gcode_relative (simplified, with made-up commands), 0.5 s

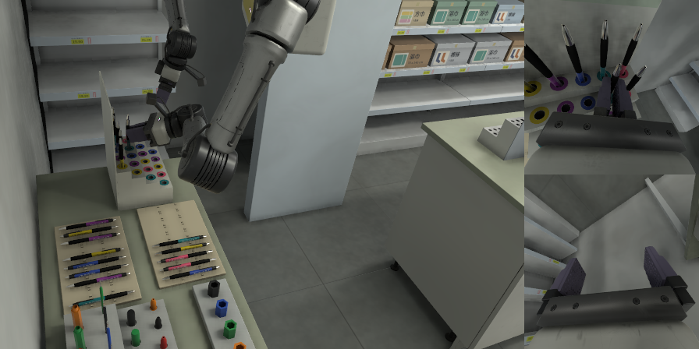R 303 -220 143, 31 -4 -95, 13 99 0, 94. L 375 54 152, 93 -11 -35, -12 -99 0, 8. Base. Camera 249 1186 871, -17 -79 -59, -98 12 12

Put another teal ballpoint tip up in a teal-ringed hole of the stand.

T2 G91 G1 X-0.3 Y-0.1 Z-0.9 A0.0 B0.0 C0.5 S23.1
